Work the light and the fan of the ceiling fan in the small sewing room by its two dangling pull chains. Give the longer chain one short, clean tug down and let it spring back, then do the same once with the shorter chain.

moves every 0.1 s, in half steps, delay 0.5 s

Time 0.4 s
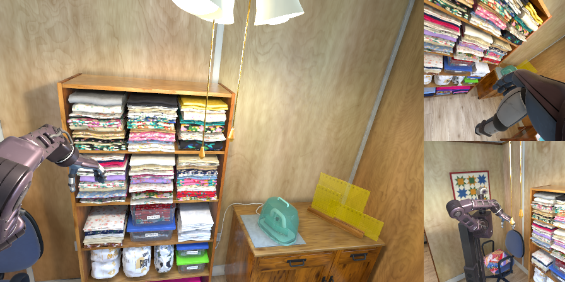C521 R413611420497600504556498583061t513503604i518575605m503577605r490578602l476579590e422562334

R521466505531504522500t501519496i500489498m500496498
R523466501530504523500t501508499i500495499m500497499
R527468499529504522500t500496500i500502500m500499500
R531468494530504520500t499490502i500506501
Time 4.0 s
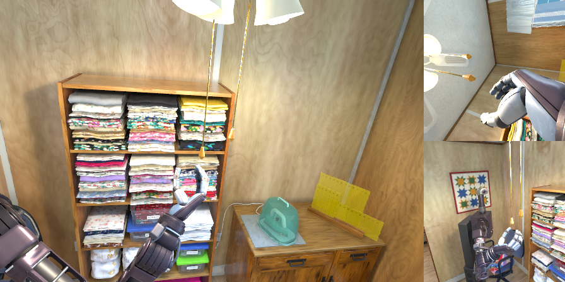C521 R495576388479424562596495527035t512515605i518563605m503564605r490564602l477565592e442665359

R497498501502500501500
hold
hold
hold
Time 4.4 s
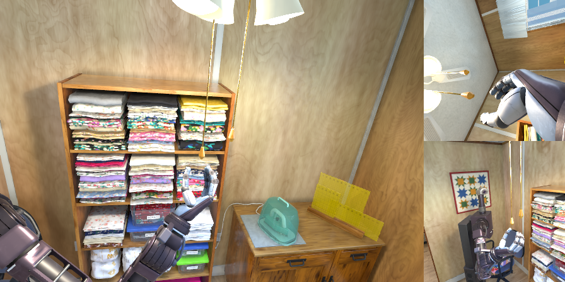C521 R500574386485417553597499525035t512515605i518563605m503564605r490564602l477565592e442665361

hold
R496498502
R495498504
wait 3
R499492502
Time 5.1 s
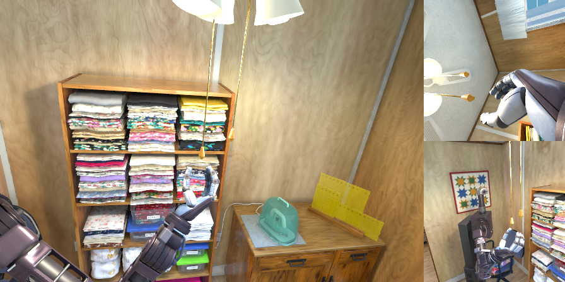C521 R500574386486416552597499525035t512515605i518563605m503564605r490564602l477565592e442666361

R501484503t500506500i500495500m500495500r500495500l500496500
R502470501
R498458499t500506500i500495500m500495500r500494500l500496500
R496452495t500505500i500495500m500495500r500494500l500496500
R496456492t500505500i500495500m500495500r500494500l500496500
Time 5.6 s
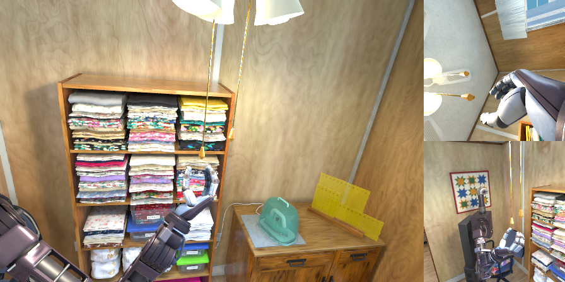C521 R500574386486416553597499525035t512515605i518563605m503564605r490564602l477565592e443665361

R497466491t500504500i500495500m500495500r500494500l500495500
R497480493t500505500i500495500m500495500r500494500l500495500
R497490498t500505500i500495500m500495500r500494500l500495500
Rt500505500i500495500m500495500r500494500l500494500
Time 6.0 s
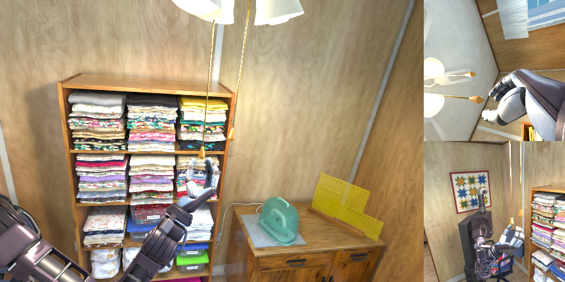C521 R500566386486416553597499525022t512522605i518557605m503557605r490557602l477560592e446660359

Rt500505500i500495500m500495500r500494500l500494500
Rt500502500i500499500m500495500r500495500l500494500
Rt500500499m500495500l500494500
Rt500504499i500497499m500500499r500497499l500494500
